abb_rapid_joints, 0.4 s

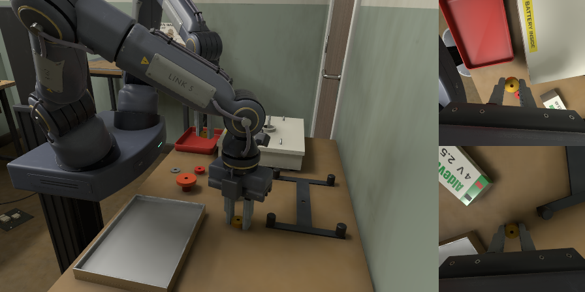R joints 27 38 24 91 -41 58 -59, 504 -311 864, 0 0 -100, 96 -27 0, 25. L joints -59 41 -22 100 -1 55 113, 367 -57 935, 0 0 -100, 95 -31 0, 25. Torso joints 481. Base. Camera 572 -795 1254, -20 88 -43, 97 22 1
T_ROB_R: MoveAbsJ [27.0,37.8,24.0,90.5,-41.5,58.5,-58.8], vmax, fine, tool0;
T_ROB_R: g_MoveTo 24.9;
T_ROB_L: MoveAbsJ [-59.5,40.8,-22.4,99.6,-1.1,55.2,113.2], vmax, fine, tool0;
T_ROB_L: g_MoveTo 24.9;
Set_torso [480.5];
Set_base [0.0,0.0,0.0];

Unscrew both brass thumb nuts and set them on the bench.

T_ROB_R: MoveAbsJ [26.9,38.0,24.0,90.6,-41.6,58.4,-58.8], vmax, fine, tool0;
T_ROB_R: g_MoveTo 0.0;
T_ROB_L: MoveAbsJ [-58.0,48.0,-21.6,103.2,1.1,44.7,114.9], vmax, fine, tool0;
T_ROB_L: g_MoveTo 0.0;
Set_base [0.1,0.1,0.0];
